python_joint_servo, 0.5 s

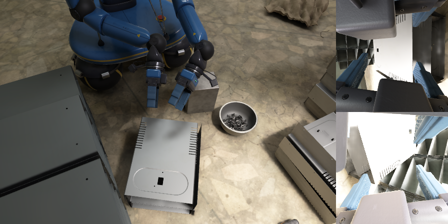R joints -40 1 86 -52 -71 -11, 512 -74 232, 71 -38 -59, 52 -28 81, 94. L joints -8 3 81 -125 51 18, 548 6 235, 48 -71 -51, -28 42 -86, 94. Torso joints 117. Camera 1028 -248 941, -53 24 -81, 41 91 0
right.servo_j([-0.693, 0.011, 1.507, -0.915, -1.235, -0.192])
right.gripper.move(0.094)
left.servo_j([-0.138, 0.045, 1.416, -2.176, 0.895, 0.314])
left.gripper.move(0.094)
torso.move(0.117)

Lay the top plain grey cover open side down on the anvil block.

right.servo_j([-0.673, 0.047, 1.346, -0.954, -1.147, -0.093])
left.servo_j([-0.146, 0.099, 1.234, -2.089, 0.825, 0.179])
